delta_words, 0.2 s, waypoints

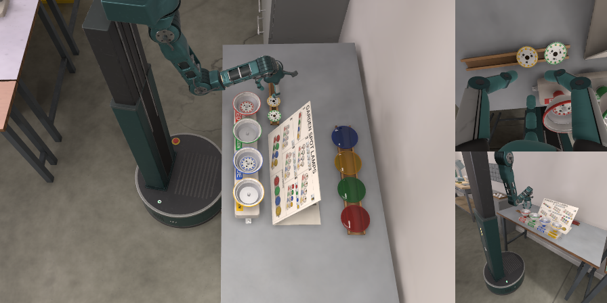R 147 1613 1173, -2 100 1, -61 0 -79, 54, tips 0 -36 152, 30 18 153, -31 18 153. Base. Camera 1741, -2 88 47, 100 3 0

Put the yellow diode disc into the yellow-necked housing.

R right 19 down 47 away 7 ccw 6 tipright 1 open 1t500500500i500500500m500500500 B500500500
